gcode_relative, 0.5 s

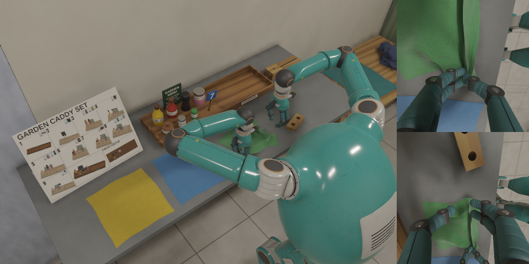R 384 -117 905, 0 1 -100, -100 -1 0, 26, tips 0 -22 146, 12 21 147, -12 21 147. L 358 94 846, 0 0 -100, -100 1 0, 0, tips 0 6 145, 12 -3 148, -12 -3 146. Base. Camera -344 795 2074, 55 -38 -74, -57 -82 0

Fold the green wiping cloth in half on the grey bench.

T1 G91 G1 X-4.7 Y8.5 Z-6.0 A-0.2 B-0.2 C2.3 S40.1
T1 M100 (thumb) 0.0 -6.9 -0.1
T1 M100 (index) 0.0 6.9 -0.2
T1 M100 (middle) 0.0 7.1 0.0
